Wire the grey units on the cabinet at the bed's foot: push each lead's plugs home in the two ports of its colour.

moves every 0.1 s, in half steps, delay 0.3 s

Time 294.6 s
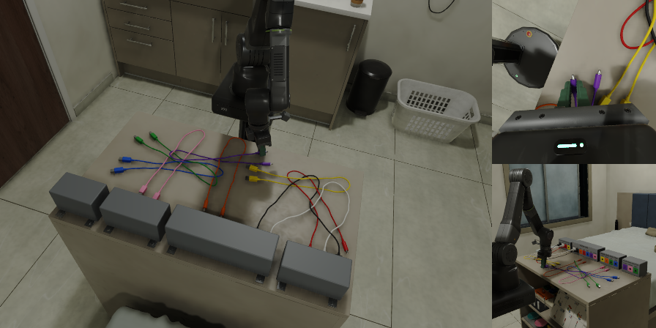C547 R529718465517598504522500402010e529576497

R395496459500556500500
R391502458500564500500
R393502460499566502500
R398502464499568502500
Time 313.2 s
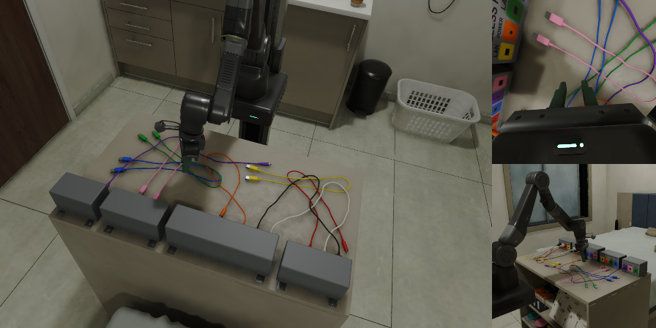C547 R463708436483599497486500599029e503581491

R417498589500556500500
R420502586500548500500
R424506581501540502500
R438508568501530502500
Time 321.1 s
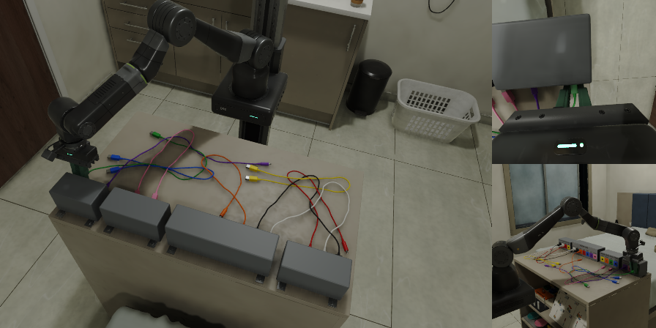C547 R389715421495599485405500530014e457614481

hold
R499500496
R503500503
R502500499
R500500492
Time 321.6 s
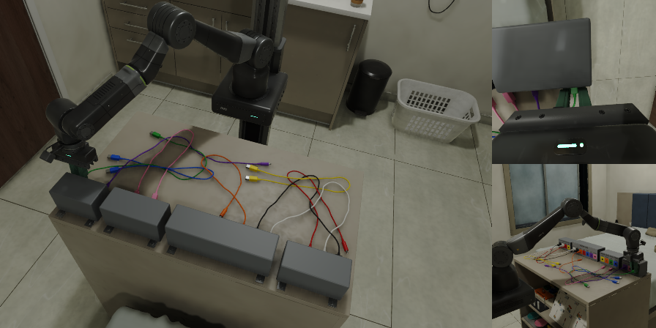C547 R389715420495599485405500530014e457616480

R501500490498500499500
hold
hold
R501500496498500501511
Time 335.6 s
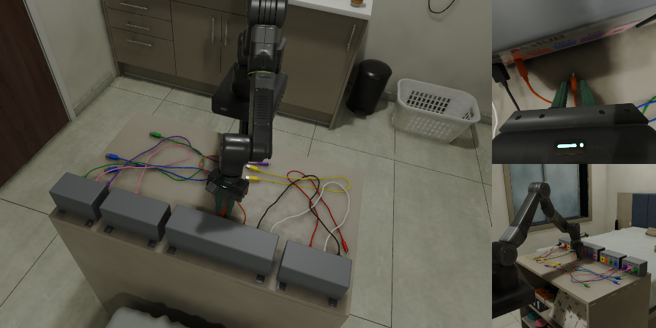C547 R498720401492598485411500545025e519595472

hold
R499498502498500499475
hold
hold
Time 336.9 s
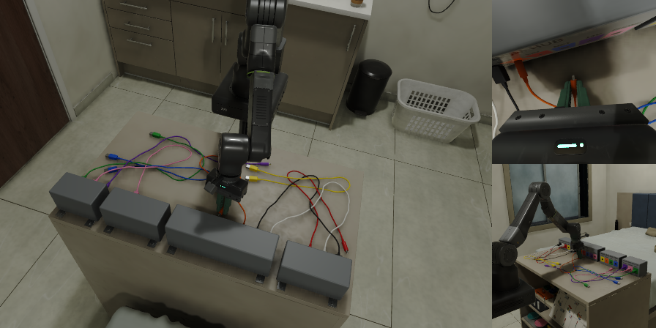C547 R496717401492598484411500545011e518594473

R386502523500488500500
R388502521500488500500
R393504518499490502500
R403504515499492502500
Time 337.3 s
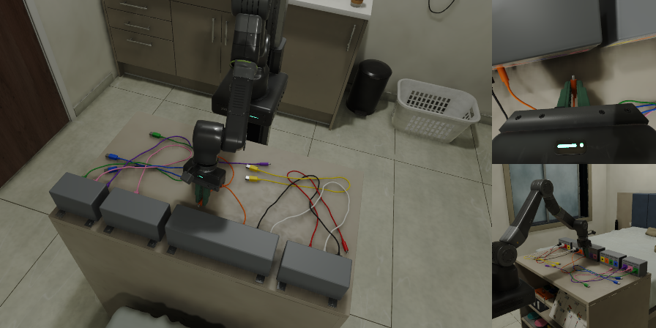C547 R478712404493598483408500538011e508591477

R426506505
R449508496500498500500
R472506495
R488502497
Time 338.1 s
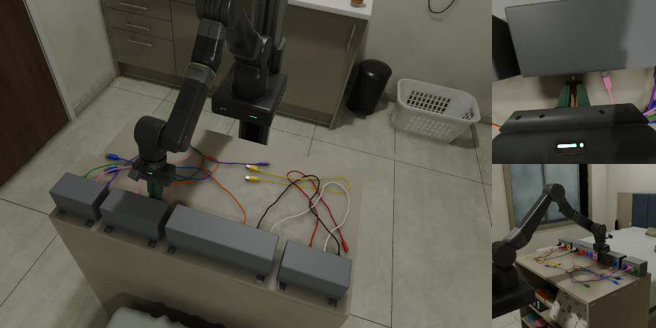C547 R447715407495598483405500530011e490597476

hold
hold
hold
R504498501
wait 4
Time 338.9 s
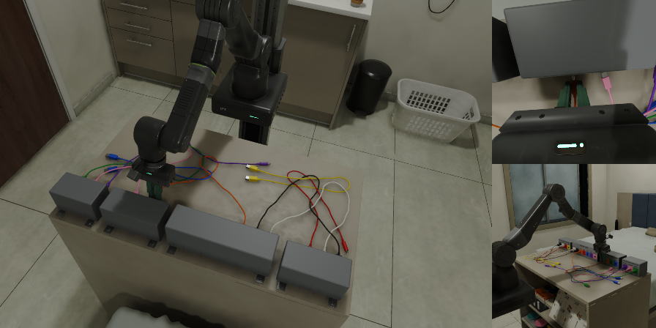C547 R447715406495598483405500530011e490597475

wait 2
R497498495
R494498490
R495500488
R497498489
R500498494
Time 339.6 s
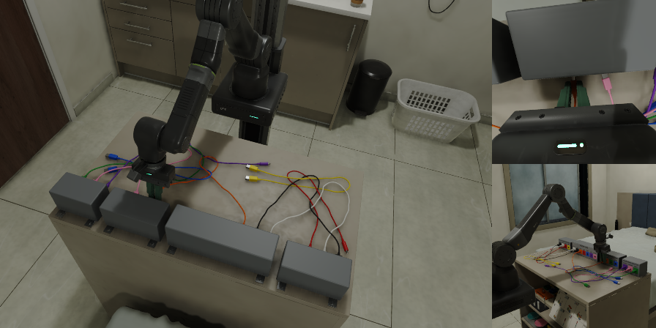C547 R446715406495598483405500530011e489598475

hold
hold
R496498484
R493498473
R492498477
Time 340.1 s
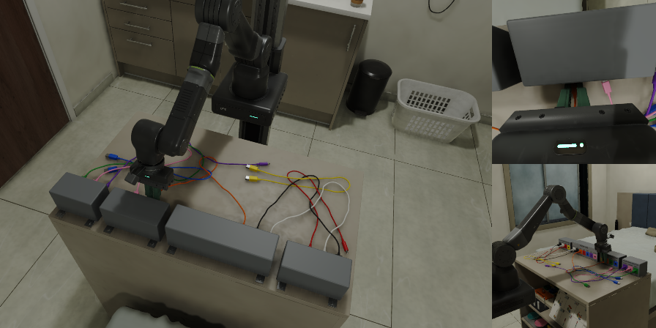C547 R446715404495598483405500530011e489599474

hold
hold
R495498486
R499498496
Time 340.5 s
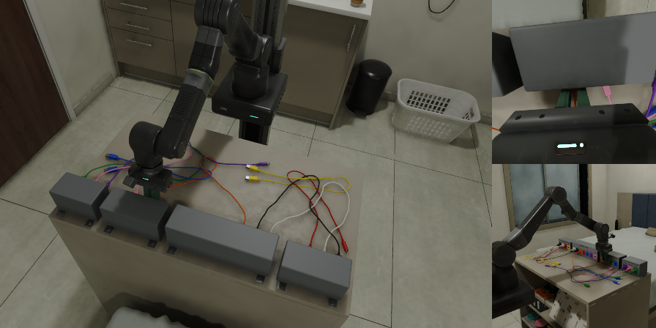C547 R445715402496599485405501530011e489601472

R501498504
R499498502
R499498496
R498498493
hold
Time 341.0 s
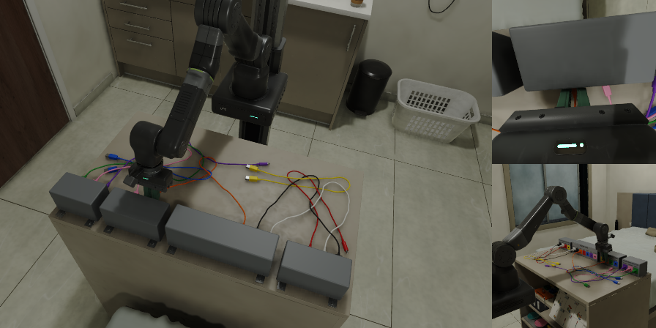C547 R445715402495598483405500530011e489600473

hold
R499498498498500501511
R500498500
R499498502
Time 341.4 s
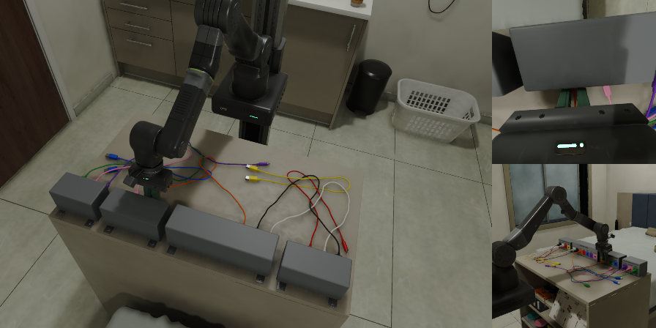C547 R445715402495599484405500530011e489601473

hold
hold
R501498502
hold
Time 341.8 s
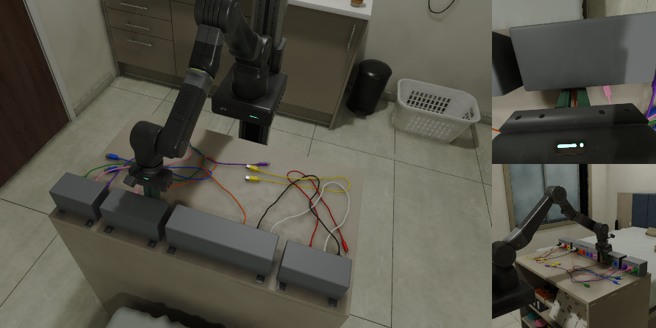C547 R445715402495598483405500530014e489600473

hold
R502478515500502500500
R500458531500506500500
R483460547500520500500
R463478560500536500508
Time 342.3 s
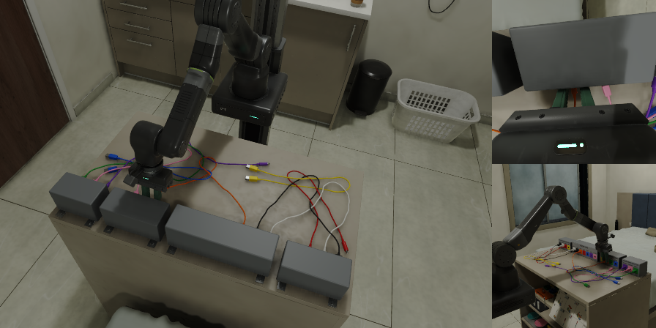C547 R445715402495598483405500530022e489600473

R447490566500550500500
R440496568500560500500
R443500565500564500500
R446500560502564501500
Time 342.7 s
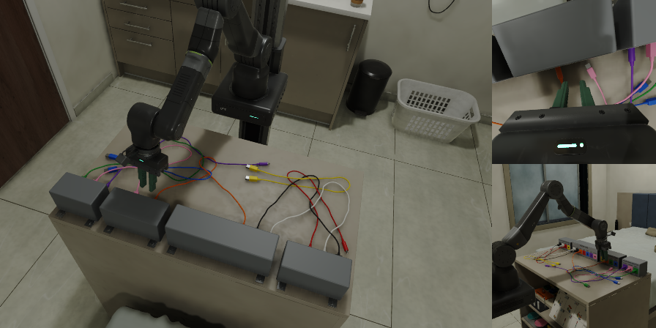C547 R439708414491598484413500549022e488593480

R449498558502562501500
R449498558500564500500
R448498560500564500500
R446500560500562500500
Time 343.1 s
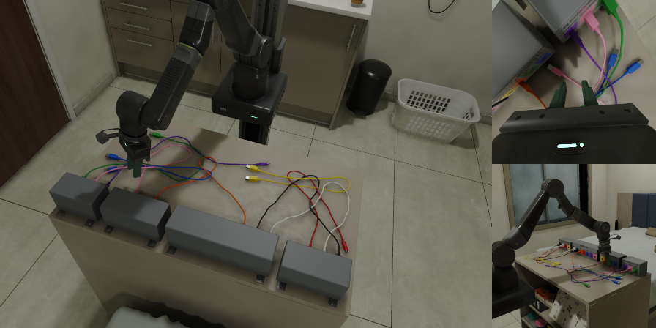C547 R427708427485598490446500584030e483591485

R445502564500562500500
R445504566502558501500
R451508557502544501500
R464510546500530500500
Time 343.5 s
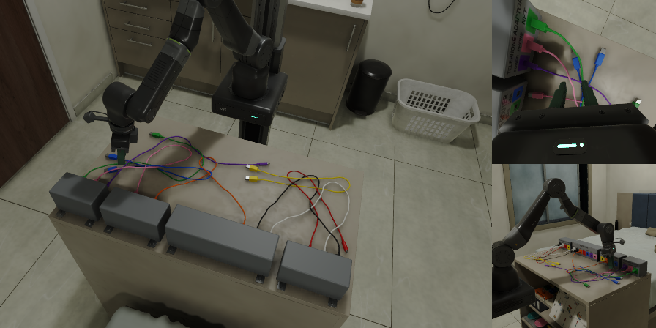C547 R414708441483599498492501600030e477590489

R479508530499518502500
R492504514499508502500
R498500506500502500500
hold
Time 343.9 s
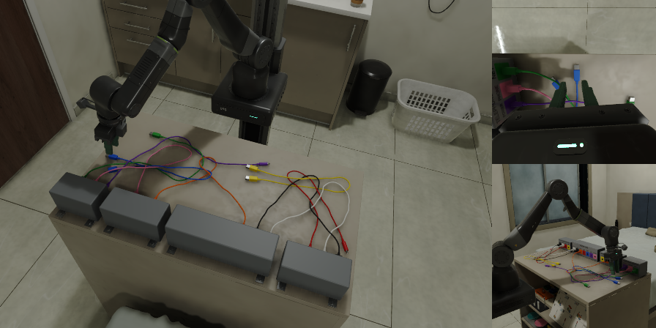C547 R404710452483599504523500597030e470592492

hold
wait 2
R504518501500502500500
R503536503
R501538502
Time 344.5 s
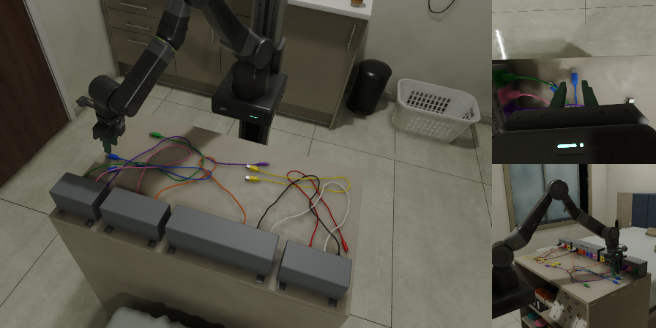C547 R403710453483599504525500597030e469592493

R499530502
R497524503
R497520503
R499516502
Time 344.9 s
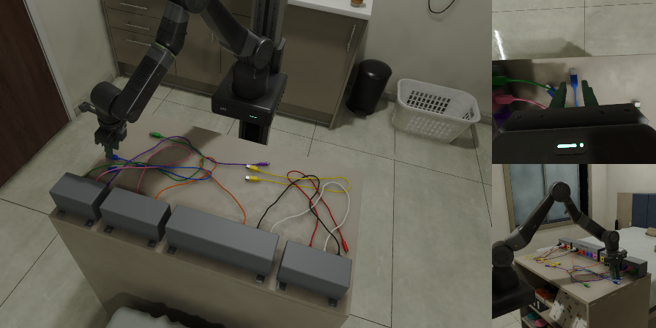C547 R404717453484599504526500597030e467595490

R500510500
hold
R501500502
R501498502500502500470
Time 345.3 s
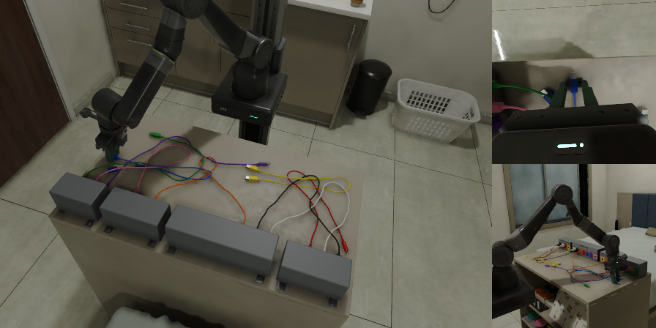C547 R403722454484599504525500597030e465598489

hold
hold
hold
hold
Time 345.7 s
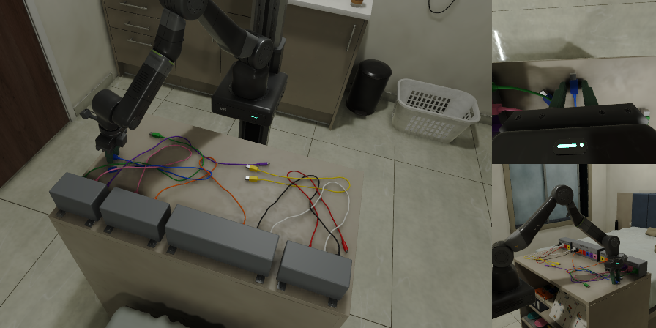C547 R403723454484599504526500597030e465599489

hold
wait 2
R504470501499496502500
R506442500499490502500
R519432491500480500500
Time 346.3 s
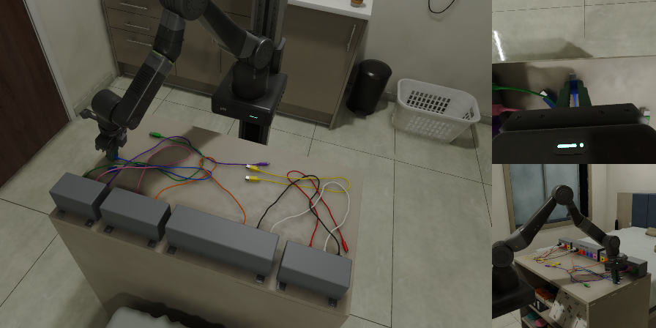C547 R402723454484599505526500596014e465599488

R537438479501470498500
R565460460500456500500
R588484445500446500500
R597496442500440500500
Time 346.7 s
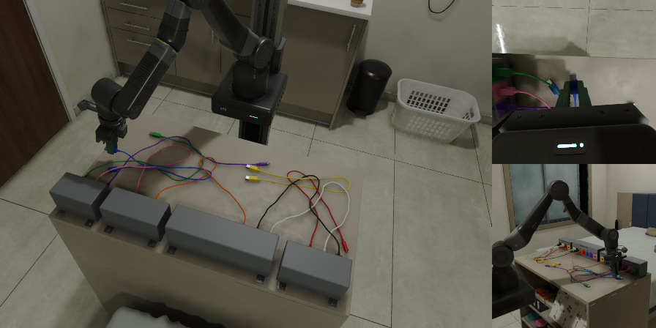C547 R405711452483598502515500599014e469593492

R594500443500436500500
R594500445500434500500
R592500444501434498500
R593498442501434498500
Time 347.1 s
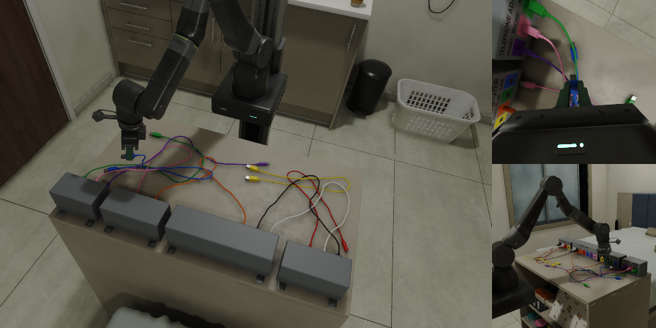C547 R424708440483598495473500596014e480587491

R595498441499434498500
R597498442498436499500
R599500440500442500500
R602500439501452498500
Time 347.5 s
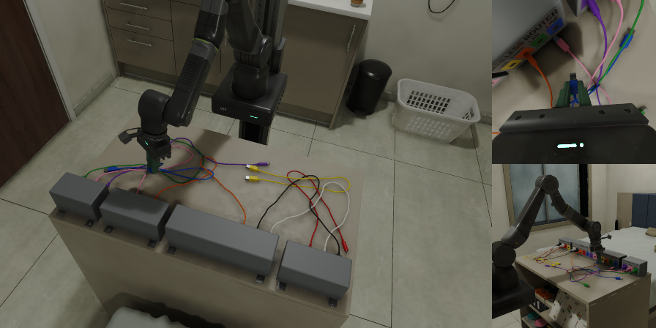C547 R444708427488599488429499570014e490586488

R602498437501464498500
R602498439498480499500
R600500438
R593504441
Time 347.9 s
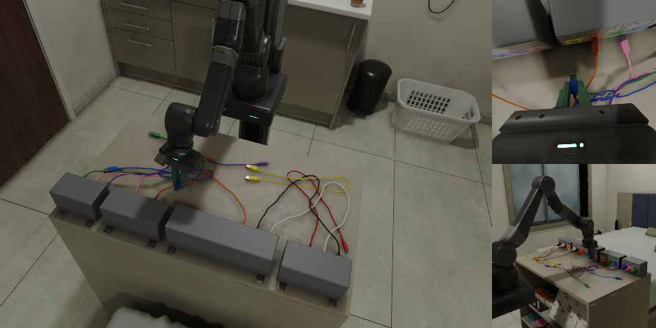C547 R466708413494599485407500535014e500587483

R582510444
R556522455
R527532468499500498500
R510526480
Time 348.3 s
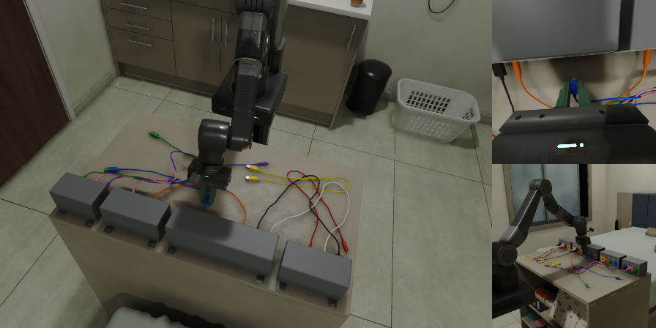C547 R488709399494599484405499530014e511590477

R502514492
hold
R499500502
hold
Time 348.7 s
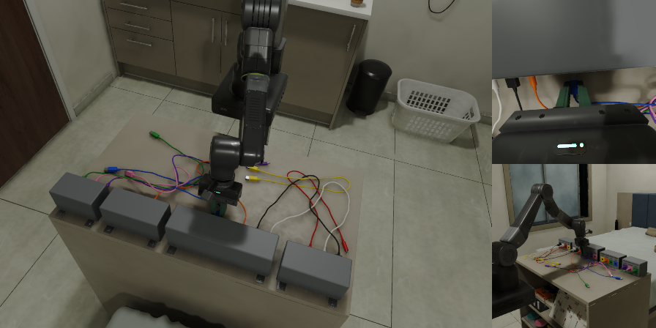C547 R494715393495599484405500530014e515597471

hold
hold
R497498495
R495498488502500501500
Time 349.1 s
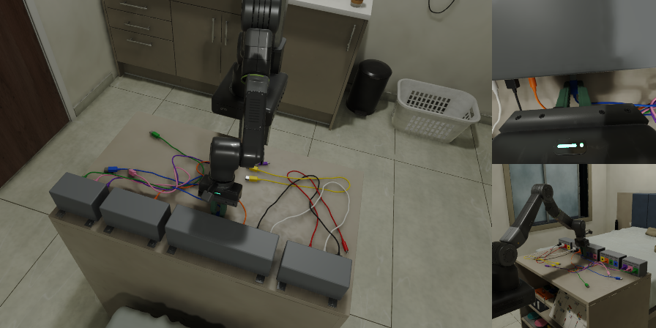C547 R494715392495598483405500530014e515597470

R495498486
R495498486
R496500493
hold
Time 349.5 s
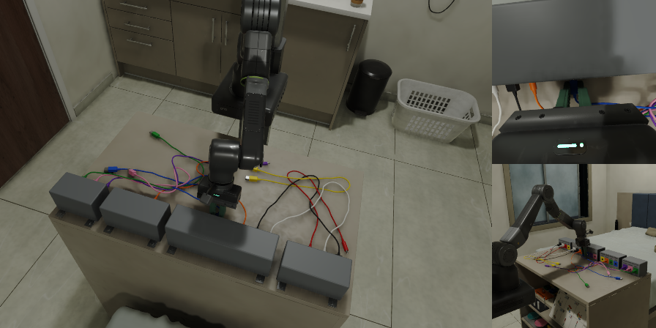C547 R493715391495599484405500530014e515598469

hold
R500500500
R499500496
R495500482
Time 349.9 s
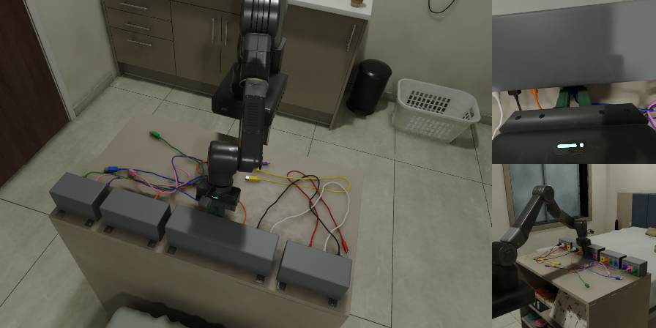C547 R492715389495599485405500530014e515600468

R491500473
hold
R495500482
hold
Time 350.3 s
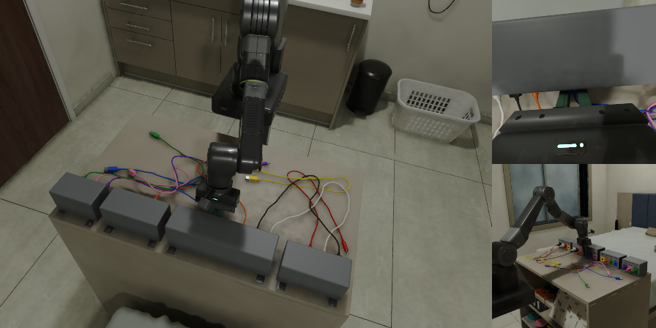C547 R492715388495599486405500530014e515601467

R495500486
R499500496
R501500502
R499500498
R498500493
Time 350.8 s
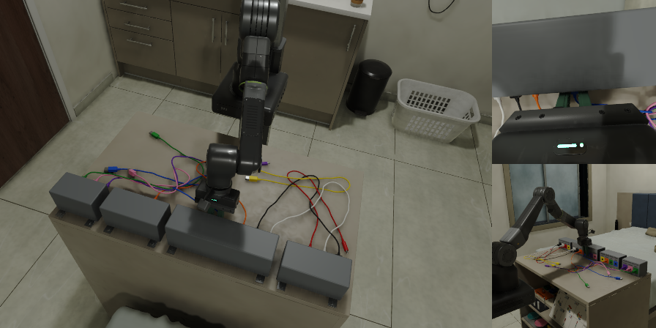C547 R492715388495599486405500530014e514602467

R496500491
hold
hold
R499500498498502501511
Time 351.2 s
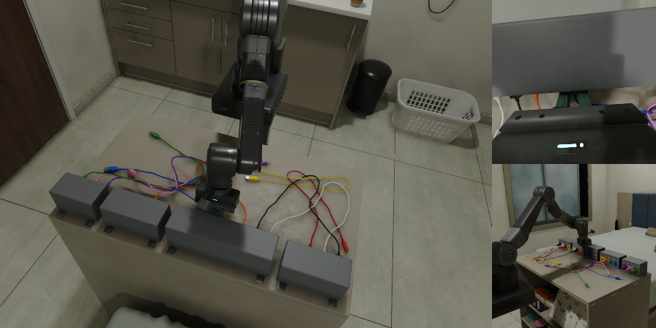C547 R492715388495599485405500530014e514601467

R500500500
R499500502498500499500
hold
hold
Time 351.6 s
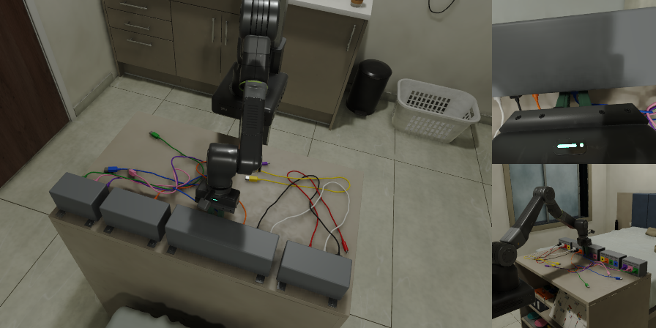C547 R492715388495599485405499530014e515601467

hold
hold
hold
hold
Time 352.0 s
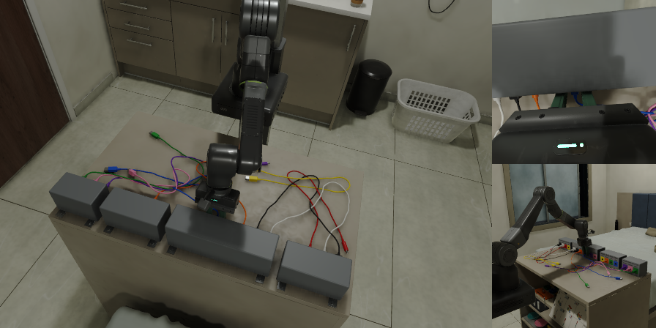C547 R492716387495599484405500530025e514601467

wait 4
R500476515500502500500
R496456528500506500500
R474460541500522500500
R448478546500540500504
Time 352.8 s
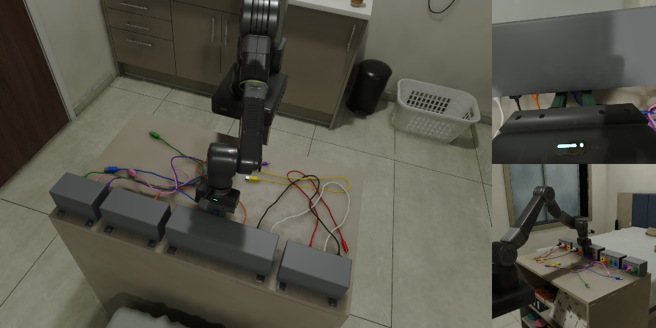C547 R492715388495599484405500530025e515601467

R432490544500554500500
R426496542500562500500
R431498541500564500500
R435498540500566500500
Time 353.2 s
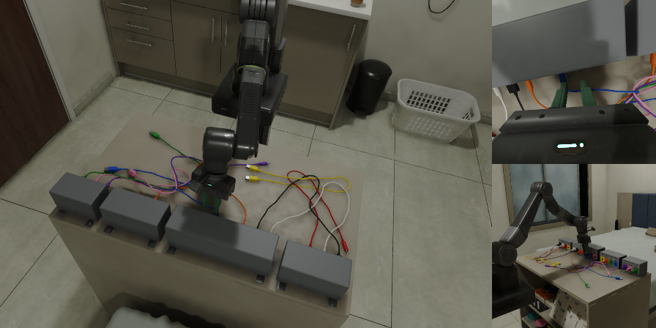C547 R486708395492599485411500546025e512593474

R438498537499566502500
R440500535501566502500
R443500534500566500500
R445500533500566500500
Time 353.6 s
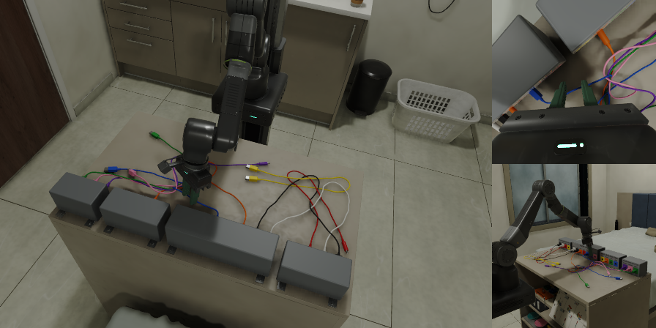C547 R471708404487599490444500583029e506592476

R445498533500566500500
R445498535499566502500
R443498534499566502500
R443498534500564500500
